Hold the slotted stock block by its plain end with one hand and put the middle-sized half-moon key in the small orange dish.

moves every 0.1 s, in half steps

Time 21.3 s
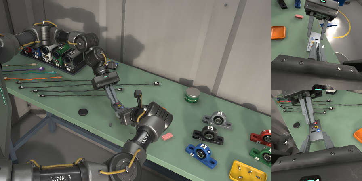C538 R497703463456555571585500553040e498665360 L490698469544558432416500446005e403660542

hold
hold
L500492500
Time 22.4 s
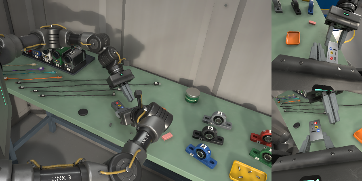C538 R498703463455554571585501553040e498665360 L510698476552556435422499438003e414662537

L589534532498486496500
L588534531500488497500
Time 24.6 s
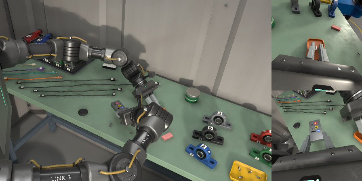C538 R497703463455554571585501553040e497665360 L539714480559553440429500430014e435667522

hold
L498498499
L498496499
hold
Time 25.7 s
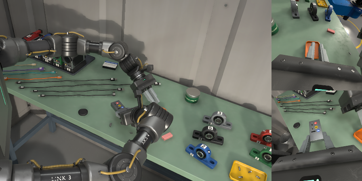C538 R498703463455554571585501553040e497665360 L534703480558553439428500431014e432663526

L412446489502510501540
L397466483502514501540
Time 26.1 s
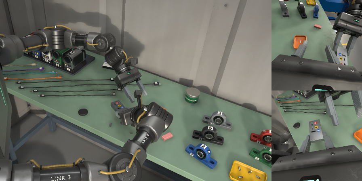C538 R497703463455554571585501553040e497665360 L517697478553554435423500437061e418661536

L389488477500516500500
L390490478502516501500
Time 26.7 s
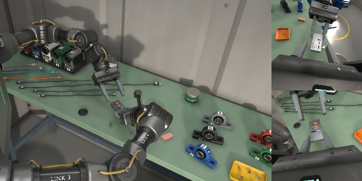C538 R497703463455554571585501553040e497665360 L491694473545555430416500446062e401659543

hold
hold
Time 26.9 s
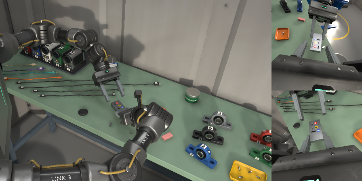C538 R497703463455554571585501553040e497665360 L491694473545555430416500446062e401659543

hold
L508516483500502500494
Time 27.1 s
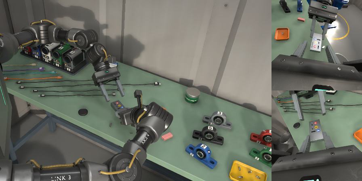C538 R497703463455554571585501553040e497665360 L491694473545555430415500447062e401659543

L515534471
L517538468
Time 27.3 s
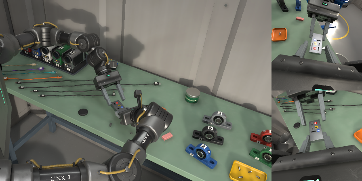C538 R497703463455554571585501553040e497665360 L493699469544555429415500447056e403661542

L513526477
L504514488
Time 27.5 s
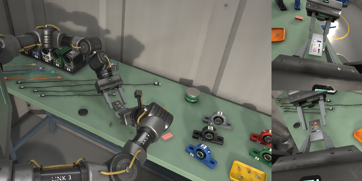C538 R498703463455554571585501553040e498665360 L494701467544555429415500447056e405663541

hold
hold
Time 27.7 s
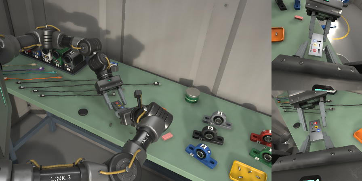C538 R497703463455554571585501553040e498665360 L494701467544555429415500447056e405664540

L500498500500500500460
L501498498500500500460
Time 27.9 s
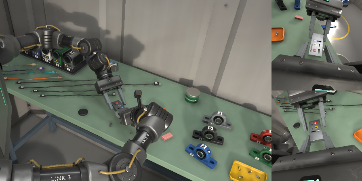C538 R497703463455554571585501553040e497665360 L494701467544555429415500447047e405664540

L500498500500500500460
L498498499500500500460
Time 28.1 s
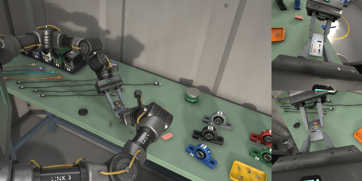C538 R497703463455554571585501553040e498665360 L494701467544555429415500447040e405664540

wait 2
R500498500502500501520
hold
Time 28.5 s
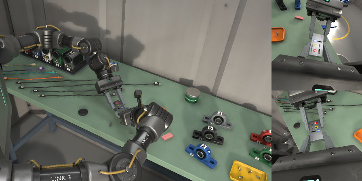C538 R497703463455554571585501553040e497665360 L494701467544555429415500447040e405664540

hold
R500500497
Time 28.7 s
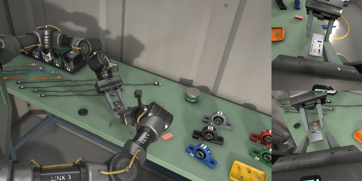C538 R497702463455554571585501553060e497664360 L494701467544556429415500447040e406664540

hold
hold
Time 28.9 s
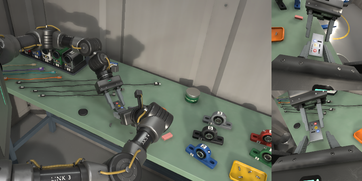C538 R498702463455554571585501553060e498665360 L494701467544556429415500447040e406664540

R505494487 L495496513498498499500
R517482468 L484498536498496499500
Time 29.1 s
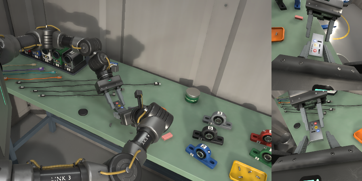C538 R498702462455554571585501553060e498665359 L494701467544556429415500447040e405663541

R534468443500500500530 L490500555498486499500e458484518
R548458426 L511502557500474500500
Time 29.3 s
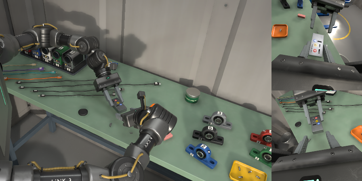C538 R501699457455554571585501553060e500663355 L492702474547555431417500444040e400662542

R550456420e526462434 L533504551500466500500
R547460427500500500500e522458439 L547504544500462500500
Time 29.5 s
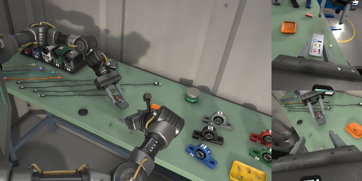C538 R506695449455554571585501553087e502660348 L495702479554555437424499435040e398662543

R537470443e518458451 L551504542500460500500
R525478461 L552504541500460500500
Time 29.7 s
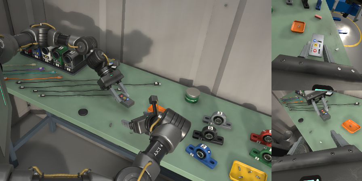C538 R510692442455554572585501553090e504656342 L501703483562556445434499425040e399663543

R513486477 L549506541500460500500
R504492488 L550510539501460498500
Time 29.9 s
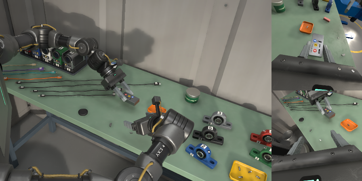C538 R512690440455554571585501553090e505654340 L506704488569556454445499416040e400664542

R501498496 L544520534501464498500
L533536526500474500500
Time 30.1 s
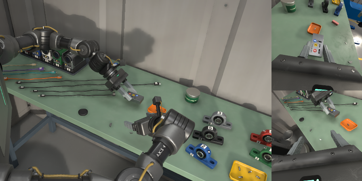C538 R512690439455554571585501553090e505653340 L511706491575556464457500410040e401666541

L519544518500484500500
L507542508
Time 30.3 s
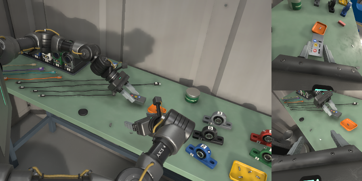C538 R512690439455554571585501553090e505653340 L513711493576556469463500407040e402669540

L500528500
L498516499
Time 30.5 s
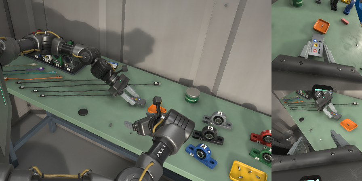C538 R512690439455554571585501553090e505653340 L514714494577556470463500407040e402671539

L500504497498498499516
hold
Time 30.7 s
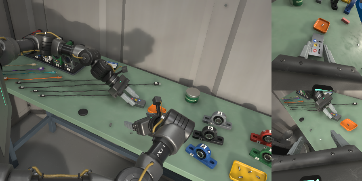C538 R512690439455554571585501553090e505653340 L514715494577556470464500407040e402671539

hold
hold
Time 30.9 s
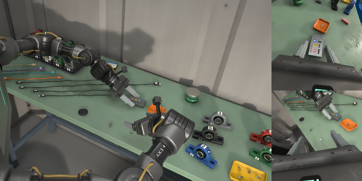C538 R512690439455554571585501553090e505653340 L514715493577556470464499407056e402671539

hold
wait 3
L499502502
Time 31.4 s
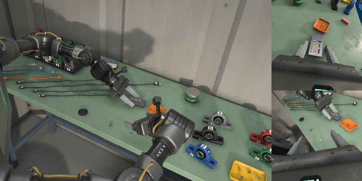C538 R512690439455554571585501553090e505653340 L514715493577556470464499407056e402671539

hold
hold
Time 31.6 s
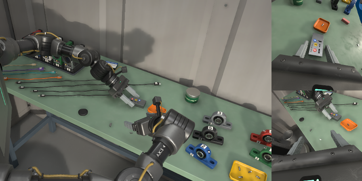C538 R512690439455554571585501553090e505653340 L514715494577556470464499407056e402672539

hold
L492482501
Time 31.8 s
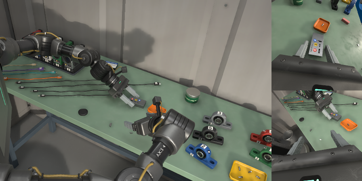C538 R512690439455554571585501553090e505653340 L513715494577556470464499407056e402672539

L482464506500500500519
L473444512
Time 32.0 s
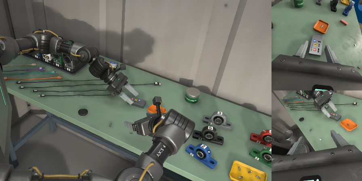C538 R512690439455554571585501553090e505653340 L511711495577556470464499407059e400670540

L466434511
L465424513
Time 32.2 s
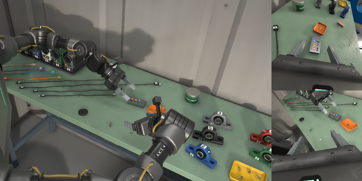C538 R512690439455554571585501553090e505653340 L508704496577556470464499407075e397666542

L465428513
L471440511
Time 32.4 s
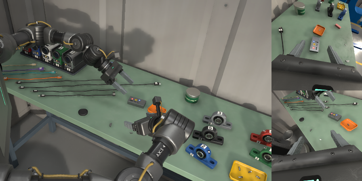C538 R512690439455554571585501553090e505653340 L504696497577556470464499407075e394661544

L478454508500502500500
L488476503
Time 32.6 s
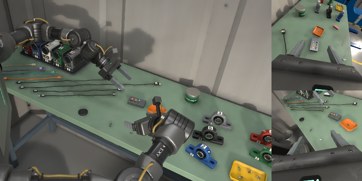C538 R512690439455554571585501553090e505653340 L502692498577556470464499407075e392658545

L496490502
hold
